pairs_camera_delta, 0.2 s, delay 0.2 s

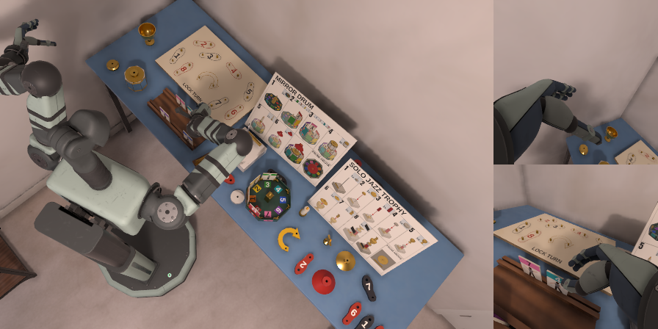R -213 -228 1627, -48 -12 87, 70 -64 30, 24, tips 12 21 104, 20 58 106, 6 58 105, -9 34 55. L -658 -426 1260, 60 -40 69, 65 75 -13, 81, tips 13 10 103, 18 -89 104, 3 -89 105, -11 -90 102. Base. Camera 1586, 9 -33 -94

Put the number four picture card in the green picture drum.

R: position x=-1 y=+1 z=+7 rotation rx=+0.1 ry=+0.1 rz=+0.3 grip=+1 thumb thumb_x=+0 thumb_y=+0 thumb_z=+0 middle middle_x=+0 middle_y=+0 middle_z=+0 ring ring_x=+0 ring_y=+0 ring_z=+0 | L: position x=+0 y=+1 z=-1 rotation rx=+0.1 ry=+0.0 rz=+0.0 | base forward=+0 left=+0 turn_left=+0.0
